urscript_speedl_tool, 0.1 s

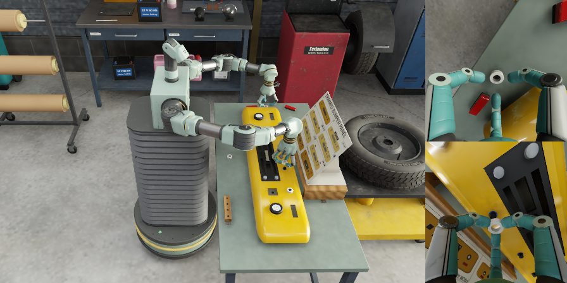R 380 1278 1337, -1 100 0, -52 0 86, 22, tips 0 -19 132, 16 9 131, -17 9 132. L 367 1364 1972, 0 100 -1, 93 0 -37, 44, tips 0 30 132, 26 -15 133, -26 -15 132. Base. Camera 1382, 1 65 76, 100 -2 0

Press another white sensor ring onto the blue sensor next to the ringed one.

speedl(in_tool([0.000, 0.000, 0.000, 0.00, 0.00, 0.00]), a=5) # right
rq_move(242) # right
set_thumb([0.000, 0.000, 0.000]) # right
set_index([0.000, 0.000, 0.000]) # right
set_middle([0.000, 0.000, 0.000]) # right
speedl(in_tool([0.000, 0.000, 0.000, 0.00, 0.00, 0.00]), a=5) # left
rq_move(177) # left
set_thumb([0.000, 0.000, 0.000]) # left
set_index([0.000, 0.000, 0.000]) # left
set_middle([0.000, 0.000, 0.000]) # left
set_base([0.000, 0.000, 0.00])
